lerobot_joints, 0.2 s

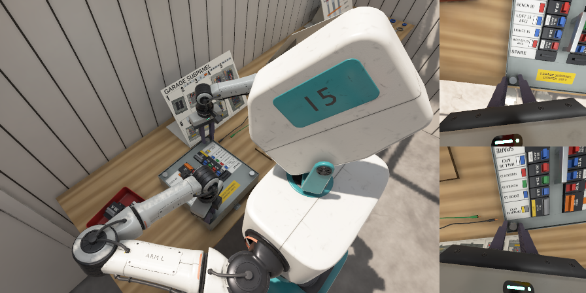R joints 93 22 -100 74 -85 82 68, 545 -119 87, 0 0 -100, 28 96 0, 30. L joints 96 38 -104 135 -93 80 -67, 288 125 86, 0 1 -100, 27 -96 -1, 31. Torso joints 352. Base. Camera 18 335 946, 42 -43 -80, -72 -69 -1
{"right_j1.pos": 92.7, "right_j2.pos": 22.0, "right_j3.pos": -100.3, "right_j4.pos": 74.0, "right_j5.pos": -85.0, "right_j6.pos": 81.9, "right_j7.pos": 67.6, "right_grip.pos": 24, "left_j1.pos": 96.3, "left_j2.pos": 38.1, "left_j3.pos": -103.8, "left_j4.pos": 135.4, "left_j5.pos": -93.4, "left_j6.pos": 80.1, "left_j7.pos": -67.1, "left_grip.pos": 24, "t1.pos": 352.4, "forward.pos": 0.0, "left.pos": 0.0, "turn_left.pos": 0.0}

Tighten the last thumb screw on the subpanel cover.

{"right_j1.pos": 92.2, "right_j2.pos": 22.1, "right_j3.pos": -99.5, "right_j4.pos": 74.2, "right_j5.pos": -85.7, "right_j6.pos": 82.3, "right_j7.pos": 38.2, "right_grip.pos": 24, "left_j1.pos": 96.1, "left_j2.pos": 38.6, "left_j3.pos": -103.6, "left_j4.pos": 135.6, "left_j5.pos": -93.6, "left_j6.pos": 79.9, "left_j7.pos": -37.9, "left_grip.pos": 24, "t1.pos": 352.2, "forward.pos": 0.0, "left.pos": 0.0, "turn_left.pos": 0.0}
